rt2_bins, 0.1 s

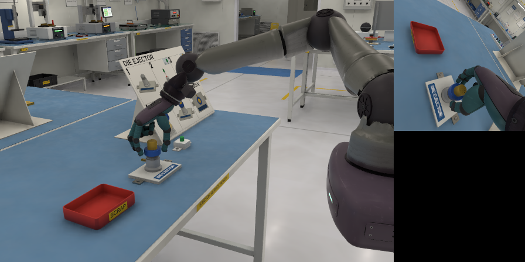R 587 -186 68, -1 -1 -100, 88 47 -2, 48, tips 15 15 124, 23 79 126, 6 78 125, -10 41 65, -22 39 59. Base. Camera 232 711 444, 24 -92 -32, -97 -25 -1

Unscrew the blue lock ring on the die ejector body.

0 128 128 128 129 127 106 126 128 128 128 128 128 128 128 128 128 128 128 128 128 128 128 128 128 128
